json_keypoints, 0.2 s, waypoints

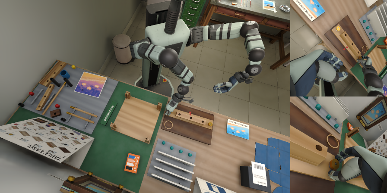R 465 -113 41, 0 0 -100, 49 -87 0, 33, tips 12 17 104, 20 64 105, 5 62 105, -8 34 56. L 474 141 244, -32 -91 -27, -39 -14 91, 20, tips 12 -23 105, 18 -55 105, 3 -55 105, -10 -56 102. Base. Camera 687 -414 962, -38 17 -91, 34 94 3
{"right": {"points": [464.3, -113.4, 160.9, 451.6, -90.2, 40.8, 477.9, -136.6, 40.9], "thumb": [12.5, 16.8, 104.1], "index": [19.8, 63.9, 105.1], "middle": [5.2, 61.6, 105.0], "ring": [-7.9, 33.6, 55.6]}, "left": {"points": [512.0, 250.1, 277.1, 466.3, 138.4, 262.1, 481.7, 143.9, 226.1], "thumb": [12.4, -23.2, 104.5], "index": [17.6, -55.4, 105.1], "middle": [3.5, -55.4, 104.8], "ring": [-10.4, -55.9, 102.2]}, "base": [0.0, 0.0, 0.000]}

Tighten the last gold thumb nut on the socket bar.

{"right": {"points": [465.2, -113.5, 161.3, 459.5, -102.6, 41.3, 471.7, -124.2, 41.4], "thumb": [14.5, 40.8, 97.1], "index": [18.8, 53.9, 103.1], "middle": [5.2, 50.6, 101.0], "ring": [-7.9, 33.6, 53.6]}, "left": {"points": [512.0, 250.0, 277.0, 466.4, 138.3, 261.9, 481.7, 143.7, 226.3], "thumb": [12.3, -23.2, 104.5], "index": [17.6, -55.6, 105.1], "middle": [3.5, -54.7, 104.9], "ring": [-10.5, -55.7, 102.2]}, "base": [-0.1, -0.2, 0.000]}
